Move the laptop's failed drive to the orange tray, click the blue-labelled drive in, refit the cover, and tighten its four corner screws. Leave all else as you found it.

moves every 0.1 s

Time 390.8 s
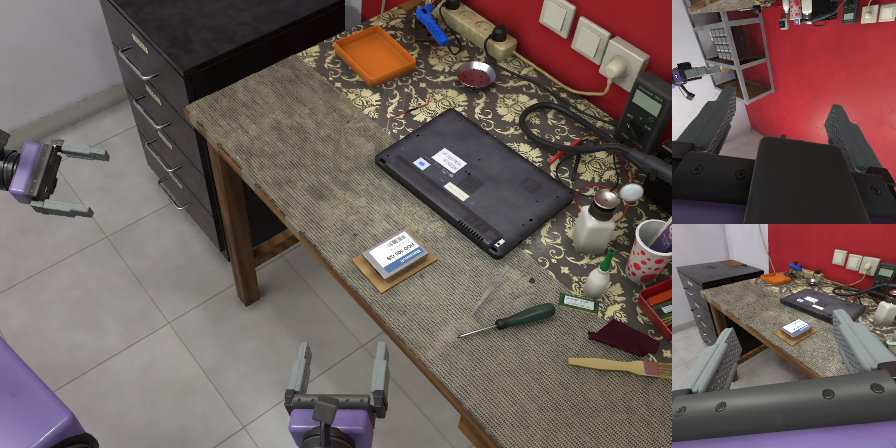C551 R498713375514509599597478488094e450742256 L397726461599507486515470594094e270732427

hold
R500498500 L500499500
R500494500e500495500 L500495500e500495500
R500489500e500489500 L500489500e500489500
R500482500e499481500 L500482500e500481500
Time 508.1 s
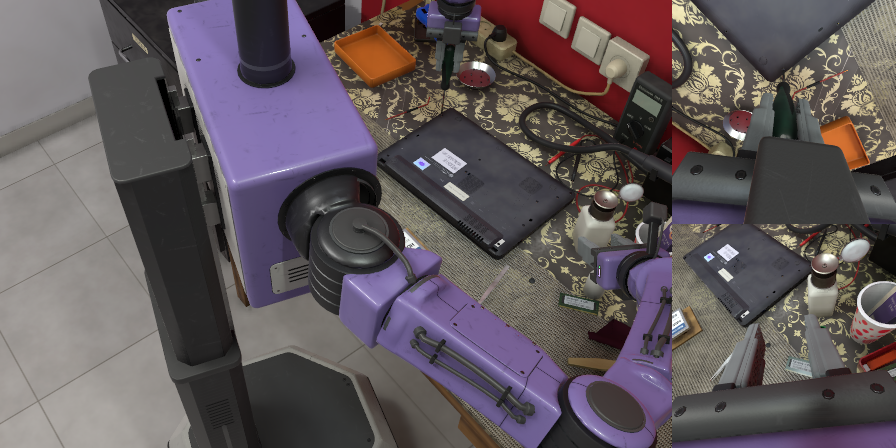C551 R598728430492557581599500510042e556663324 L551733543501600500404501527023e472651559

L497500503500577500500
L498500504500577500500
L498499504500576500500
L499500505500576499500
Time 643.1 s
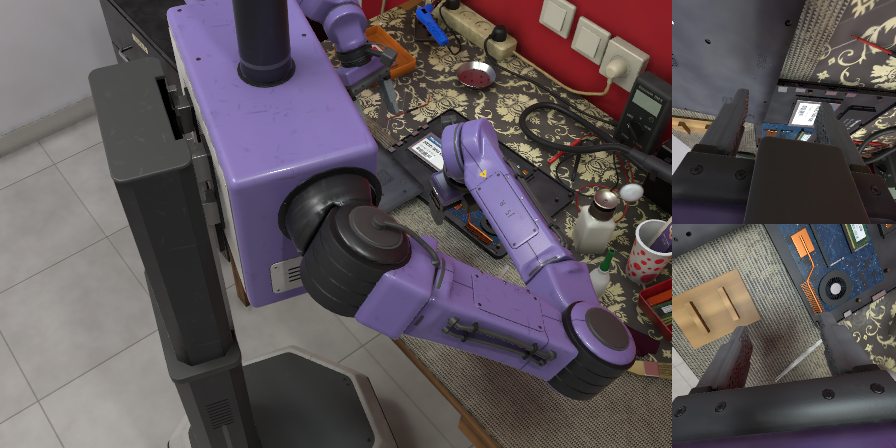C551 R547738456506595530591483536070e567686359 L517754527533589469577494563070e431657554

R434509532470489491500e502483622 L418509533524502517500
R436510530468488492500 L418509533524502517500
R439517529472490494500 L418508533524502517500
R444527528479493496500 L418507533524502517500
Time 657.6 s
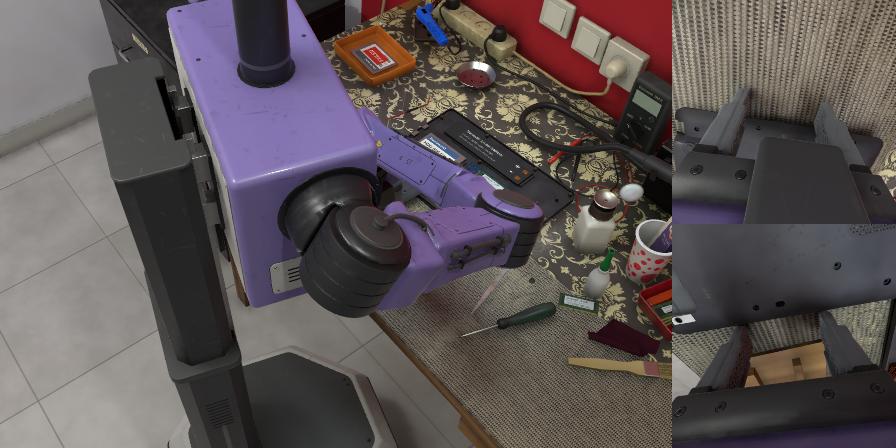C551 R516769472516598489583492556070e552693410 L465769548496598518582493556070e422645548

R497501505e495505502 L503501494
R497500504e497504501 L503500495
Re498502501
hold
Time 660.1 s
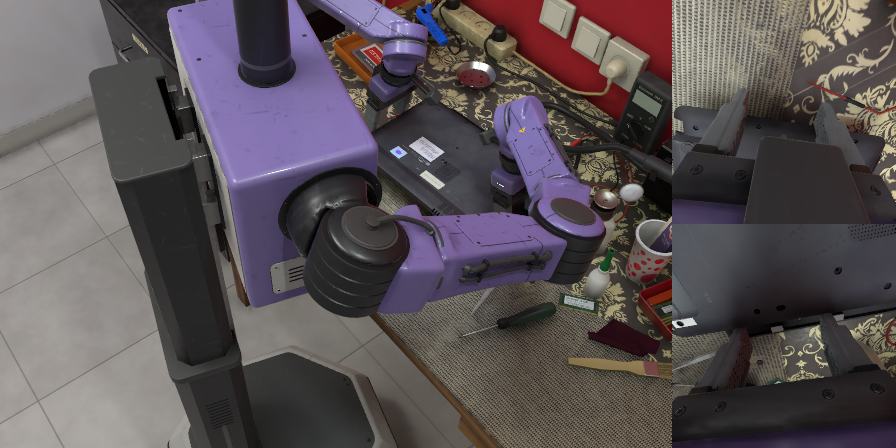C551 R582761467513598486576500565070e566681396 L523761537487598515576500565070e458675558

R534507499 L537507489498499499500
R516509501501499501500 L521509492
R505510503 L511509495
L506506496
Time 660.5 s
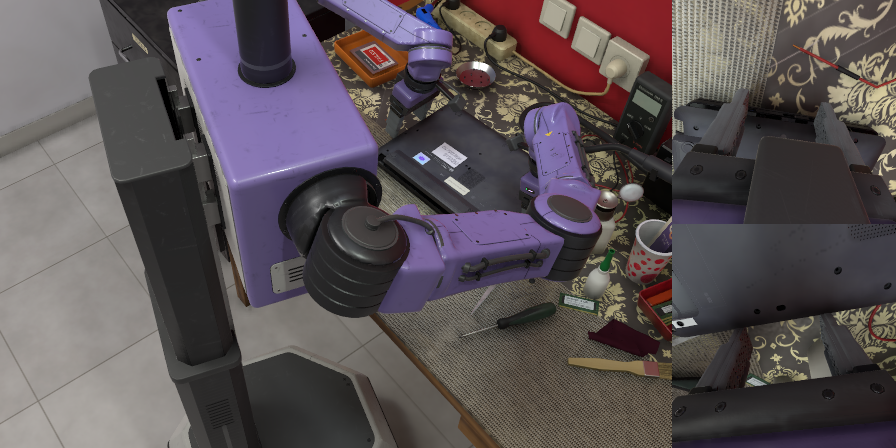C551 R591763466512598485575500566070e565682397 L532764535486598514575501566070e466680557

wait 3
L503499496
hold
R495499503
R495501502 L502499497
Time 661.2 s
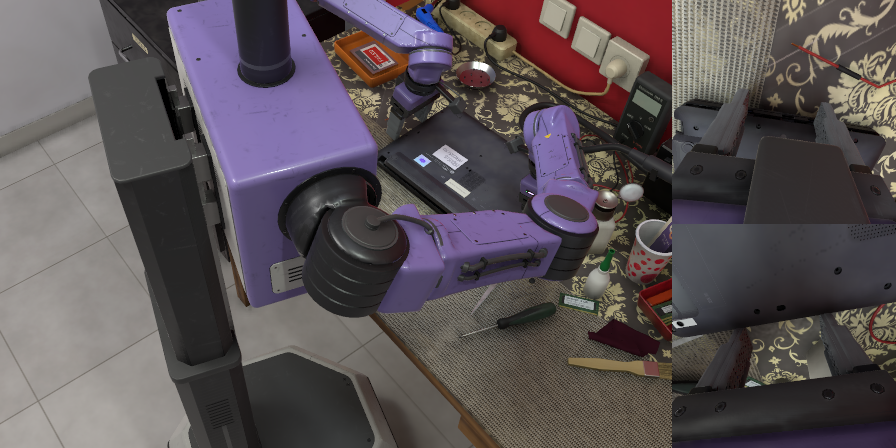C551 R591764466513598485575500566070e565682398 L532765535487598514575501566070e467680556

R495502502502500502500
R495503502 L501500497499500500500
R496503502 L502502497
R497503502501500502500 L502503497
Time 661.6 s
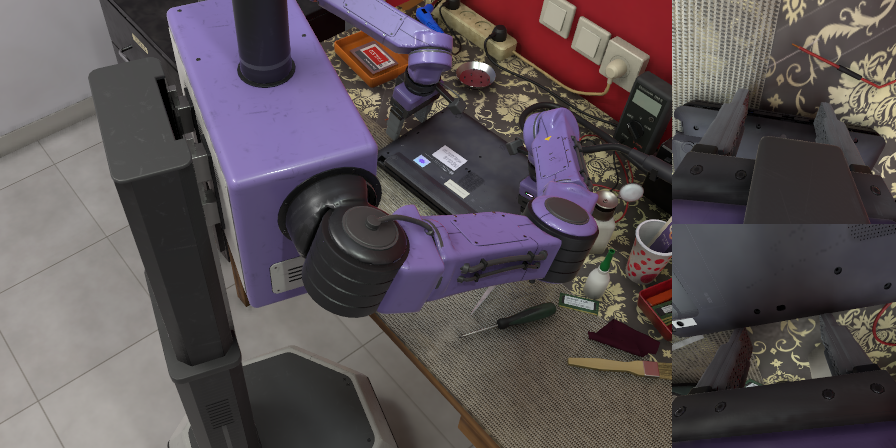C551 R591765466512598486576500565070e564683397 L532766535487598514575501566070e467680556

R497503503 L502503497
R497503503 L502503497
R496502503
R496502503 L502502497
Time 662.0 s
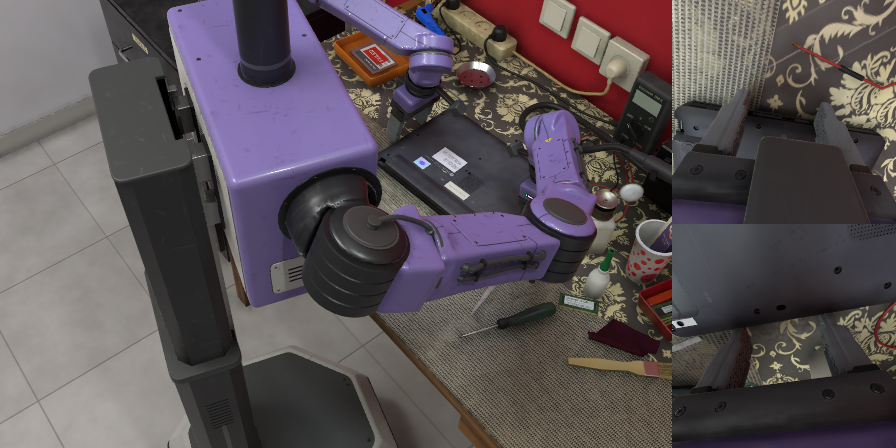C551 R591767466511598486576501565070e564684398 L532767535486598514575501566070e467681556

R496502502 L502501497
L502501497
L501500498
R498500501 L500500499
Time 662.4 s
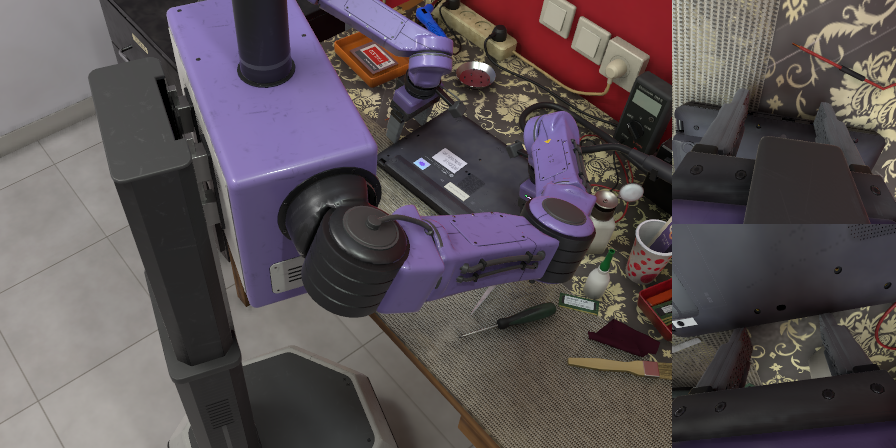C551 R591767466511598486576500565070e564684398 L532767535486598514575501566070e468681556

R499500499 L498500501
R501500496 L496500503499500499500
R503500495 L495500505
R503500495 L495500505
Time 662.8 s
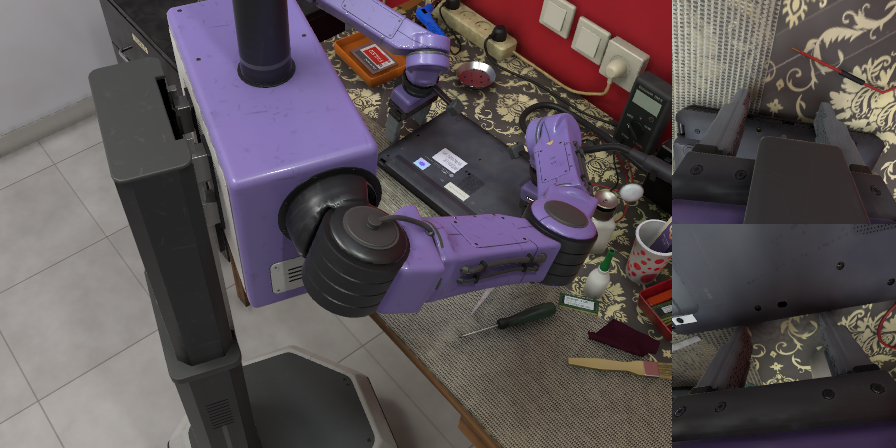C551 R592767465510599487576501566070e564684397 L531767536487598513575501566070e466680556

hold
hold
hold
hold
R500494500 L500494500
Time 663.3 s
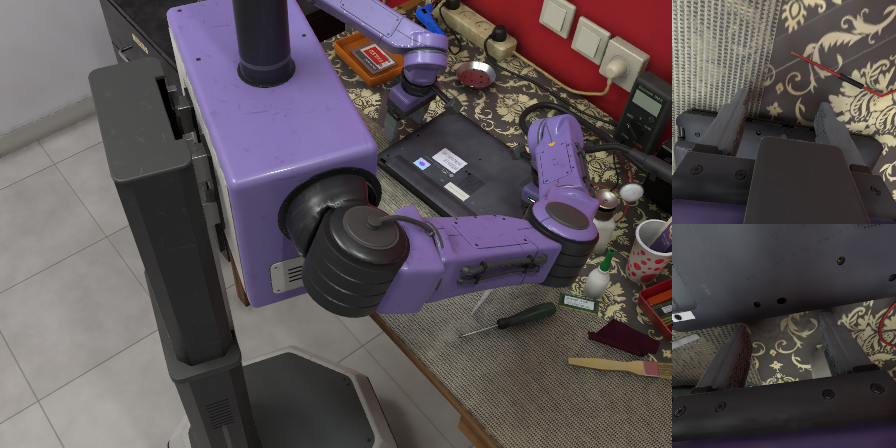C551 R592767465510599487576501566070e565684396 L530767536487598513575501566070e465680557

R500487500 L500487500
R500476500 L500477500
R499467497500501499475e509487488 L500467498500500500470
R494459488501504498500e514482474 L500453491
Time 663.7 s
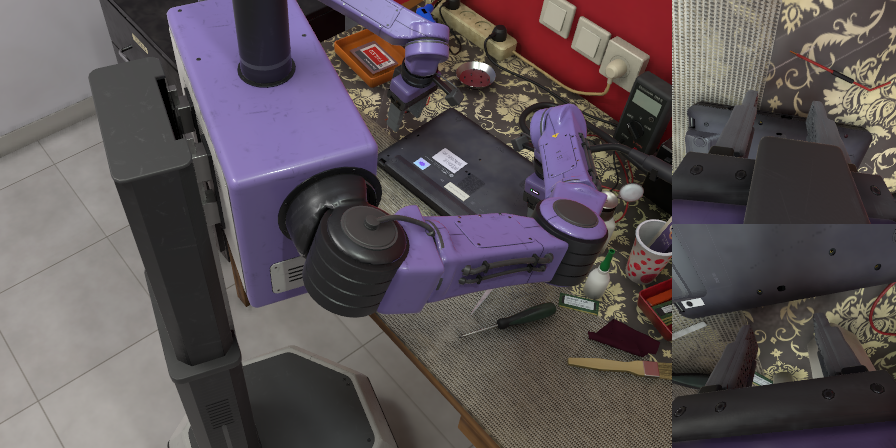C551 R592760465511599487576501565045e566681395 L531760536488598513575501566040e464677557

R490457476503511494500 L501443481498498499500
R488465469510527487500 L503446471487490493500
R487477466517543479500 L505456463474479487500
R485489462525556475500e501513434 L506466457462471484500
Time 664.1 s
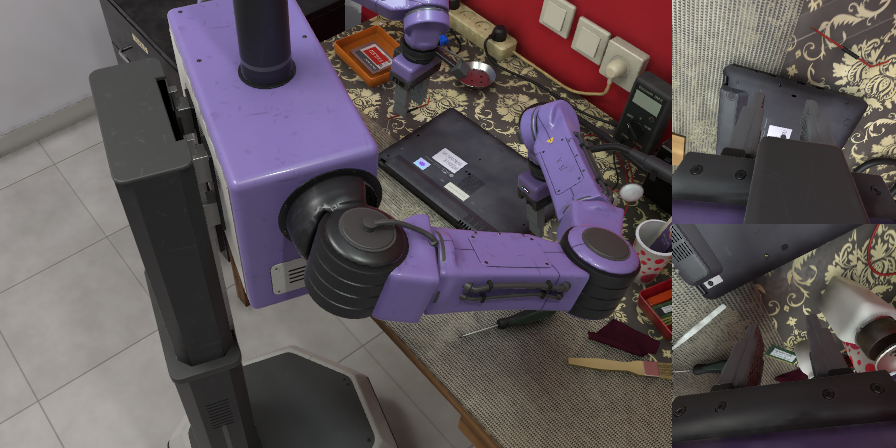C551 R589750455522597493590483541045e571677380 L532745528495600498568505574040e460672559

R483494459531562474500e494520432 L507471452455467484500
R481497454538563475500e485527427 L508470447451466486500
R480497450542562477500e478527427 L509467442448466489500
R479497449547559480500e470528427 L510464440446467493500
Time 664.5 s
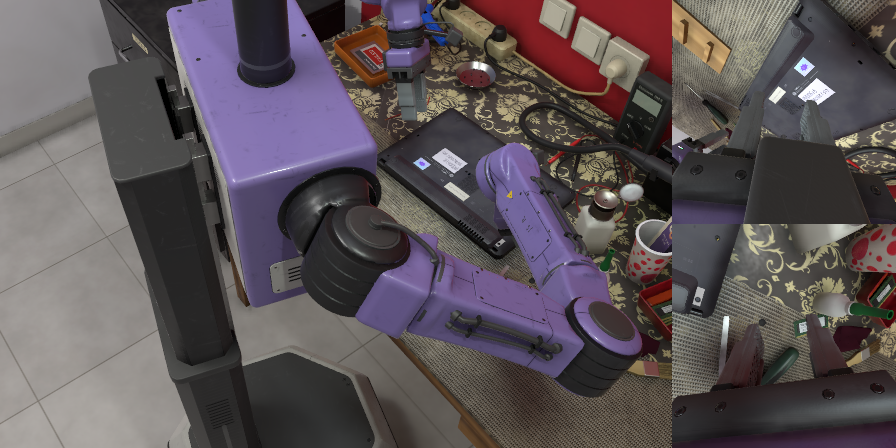C551 R583749442547588506584457468045e568684359 L533736511517586452543538582040e447666559

R480496451551557482500 L510462440444470496500
R482497458556554485500 L509461443443473499500
R484499463556549487500 L509463449444477501500
R484512465545536490500 L507473465458483501500
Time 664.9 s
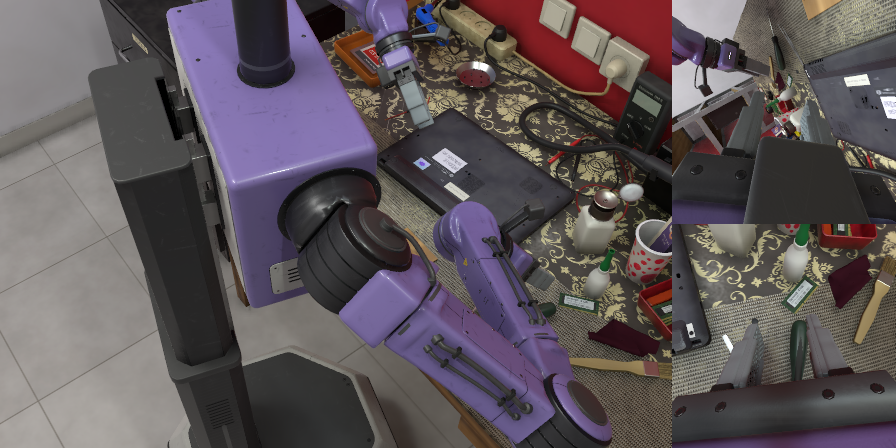C551 R578748428568571520543483411045e557691339 L536724493536546419524579556040e442664558

R484525466530522494500 L506484481475489501500
R487526474515511497500
R492518484
hold
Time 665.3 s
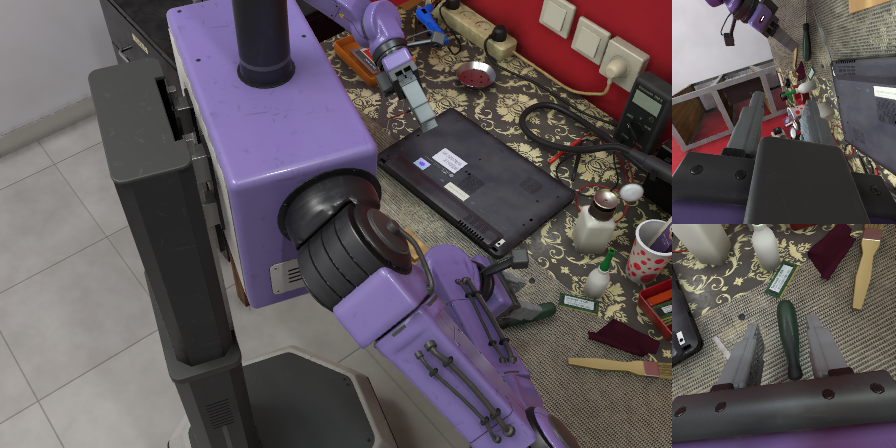C551 R574755421573564523530499405045e549694330 L537722490541535416520587545040e442664558

L500500500
hold
hold
R500516500501499500500
R501531500501498500500e494511503
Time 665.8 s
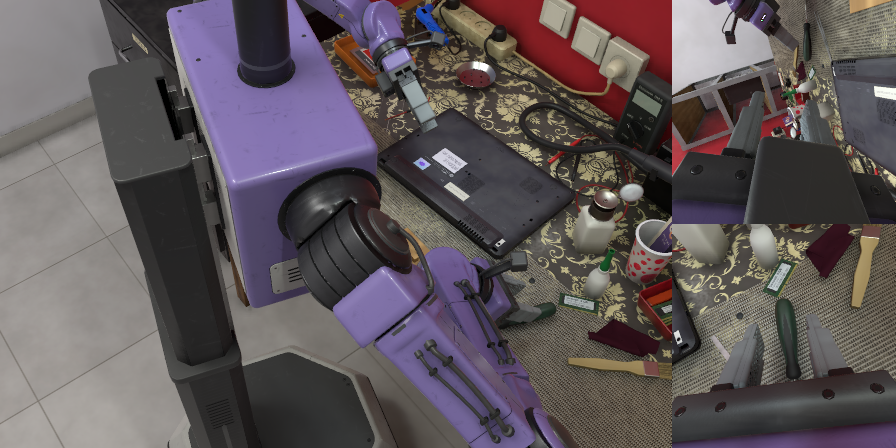C551 R574755420573564523530500405045e549694330 L537722490541534416520587545040e442664558

R501537500
R500532499
R500523499500499500500
R499516500
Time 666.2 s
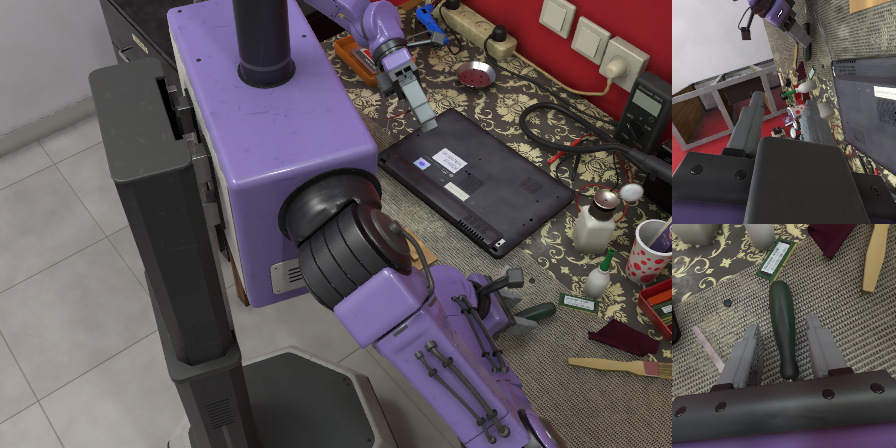C551 R575765420573564524531500405045e547698331 L537722490541534416520587545040e442665558

R500510500
hold
hold
hold
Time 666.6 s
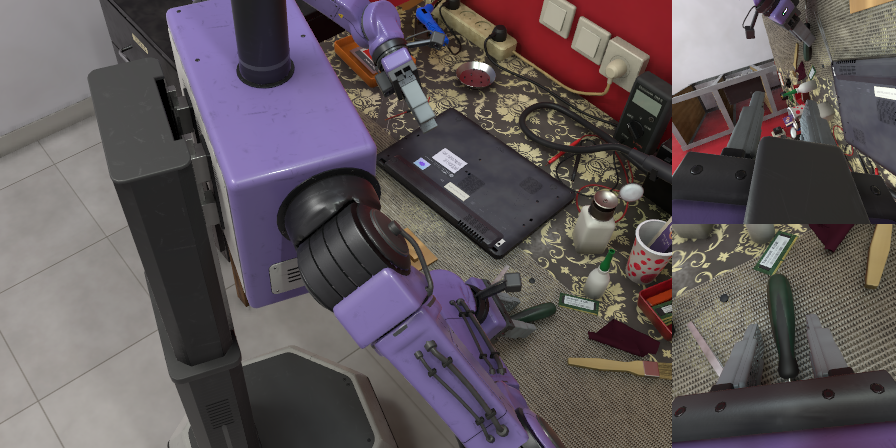C551 R575768421573564525532500405045e547698332 L537722490541534416520587545040e442664558

hold
R500502500500500501460
R500502500500500501460
R500502500500500501462
hold
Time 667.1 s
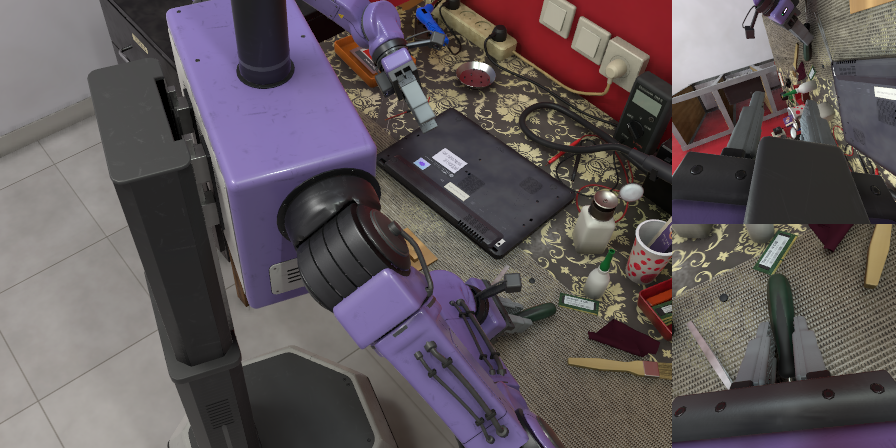C551 R575768420573564525532500405022e547698331 L537722490541534416520587545040e442665558

hold
R501502500500500500500
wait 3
R501496500
R500488500
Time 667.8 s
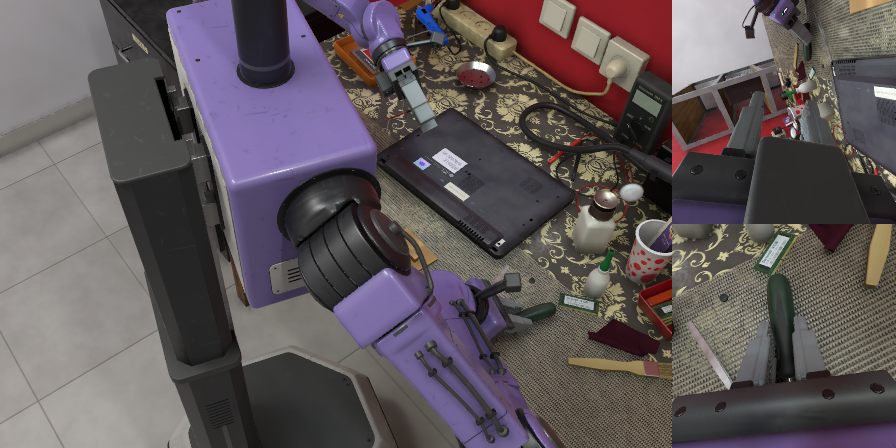C551 R575768420573564525532500405022e547698331 L537722490541534416520587545040e442665558

R500474501
R499460503500499500500
R496452516499492500500
R492451530498482501500e508485496
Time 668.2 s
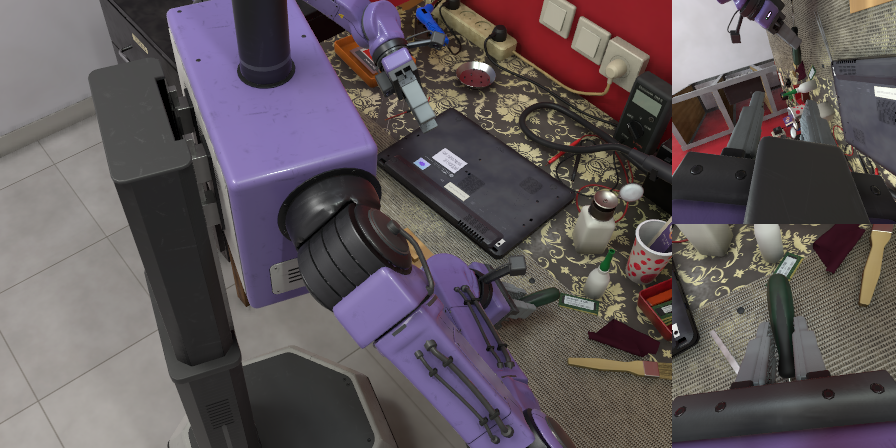C551 R574756423572564527535500406022e549694330 L537722490541534416520587545040e442665558

R490457544498463499500
R487466551498447497500
R476472551500435493500
R463474548504430489500
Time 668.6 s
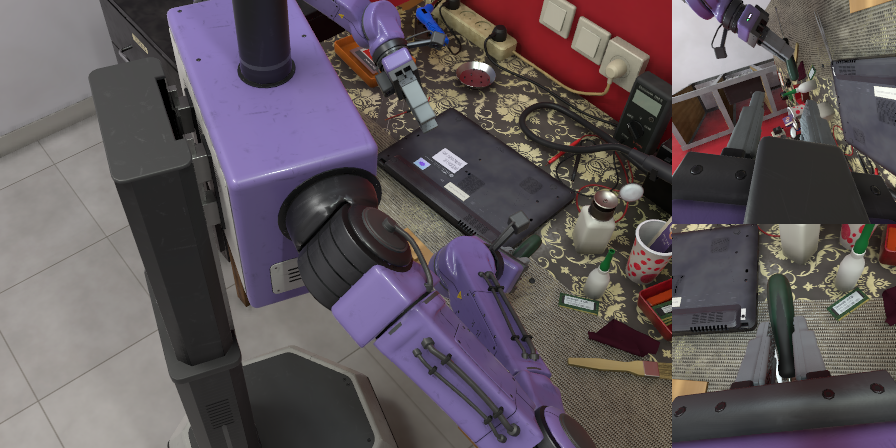C551 R569746438551563558578495437022e551687327 L537722490541534416520587545040e442665558

R456474549509429484500
R455473551515430480500 L501501497
R458472553521432476500 L509508481
R462472551525438475500 L517514465
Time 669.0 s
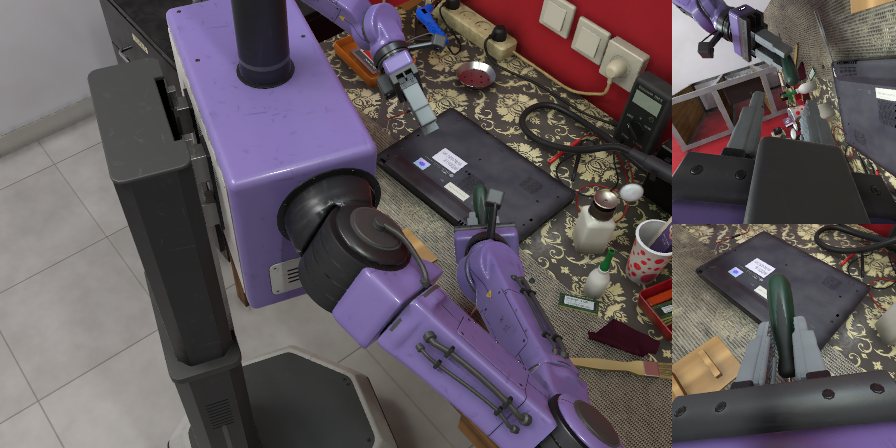C551 R557739452513549586598482495022e554680327 L537722489541534416520587545040e443665558

R473480536520455481500 L517514465
R484489519513473489500
hold
hold
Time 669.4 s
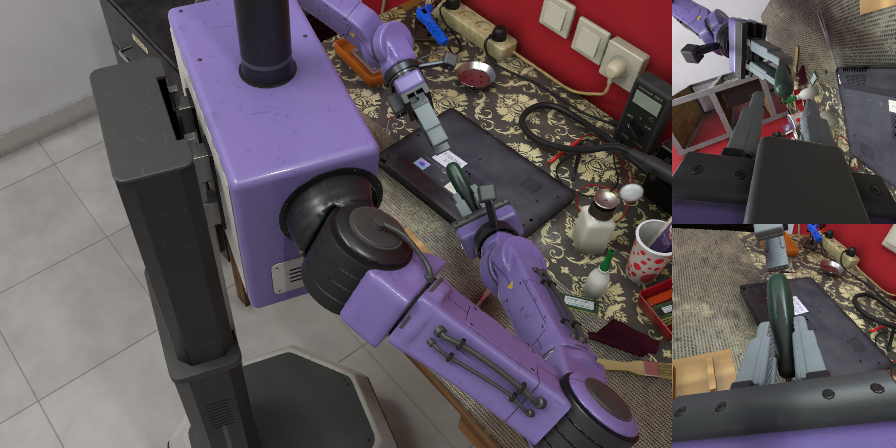C551 R551734460484533593589464528022e559680333 L542726480541534416520587545040e449672558

hold
hold
L509509480499501500500e512518498
L516516462499501499500e526533494
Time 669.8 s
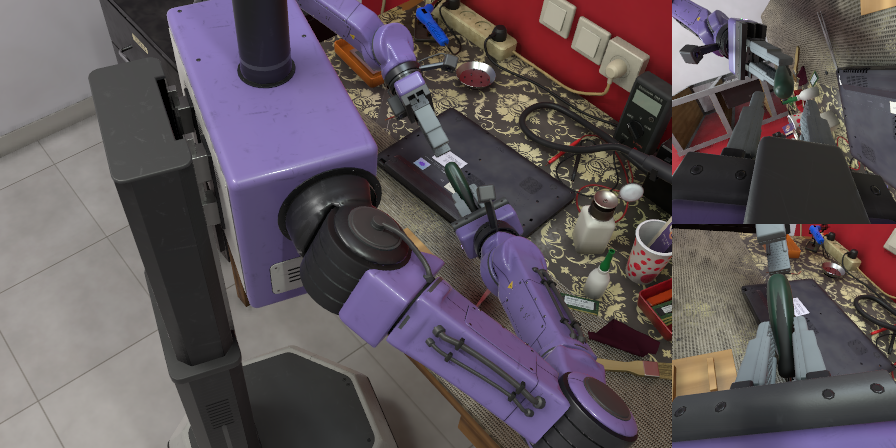C551 R551734461483533593589464529022e559680333 L542727478541534415520587545040e450672558

L519519452
L519517457
L514512467
L510509477500500500500
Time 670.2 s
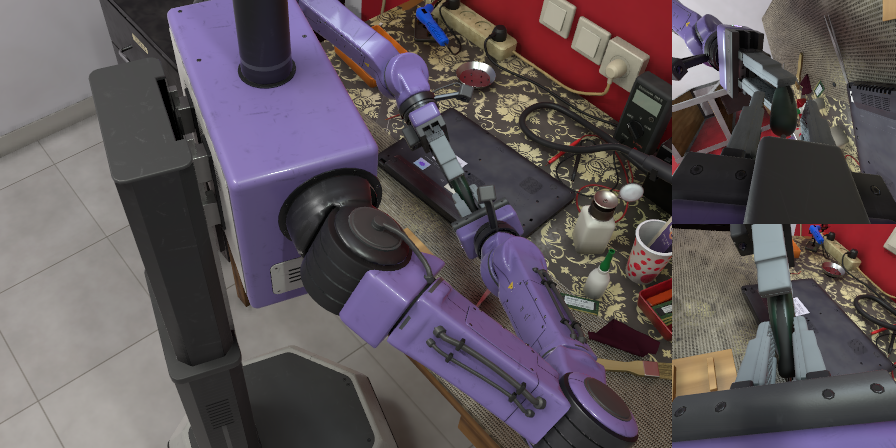C551 R551734461483533593589464529022e559680333 L548732465540533415521587544040e460683556

L506505486
hold
hold
L500500499500500500460
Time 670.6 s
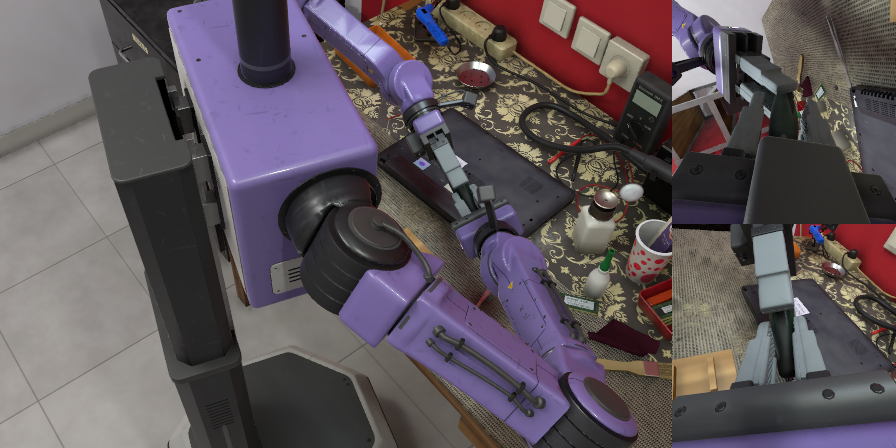C551 R551734461483533593589464529022e559680333 L549733463540533415521587544039e463685555

L500500500
hold
hold
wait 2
R500499500500500500520
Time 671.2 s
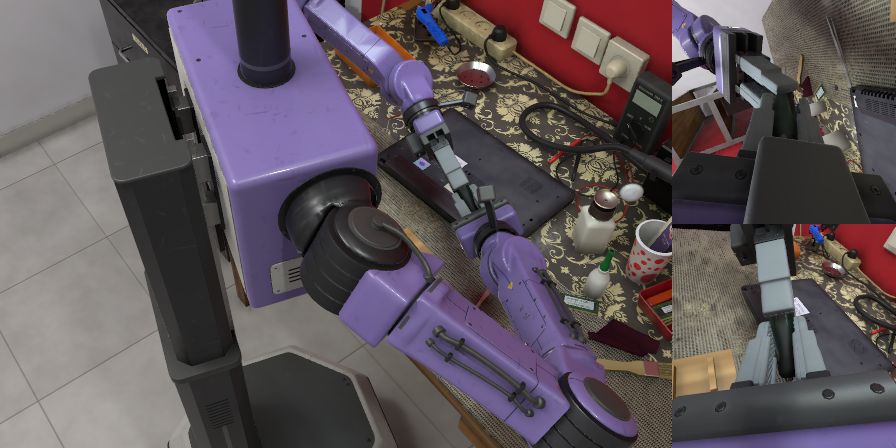C551 R551734461483533593589464529022e559680333 L549733463540533415521587544023e463685555

hold
hold
hold
R500498498
R501494494
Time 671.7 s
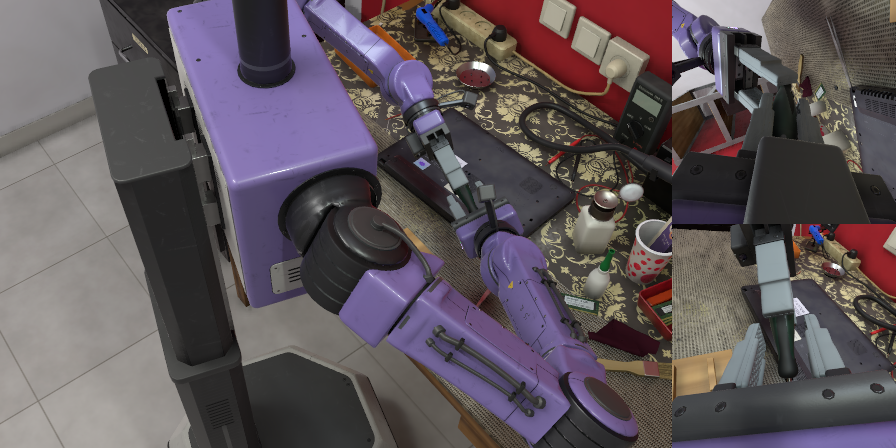C551 R551733460483533593589464529042e559680333 L549733463540533415521587544023e463685555

R502487488
R503479481
R513475472498501502500 L495497510502497508500
R528475463495503505500 L486491528507492522500
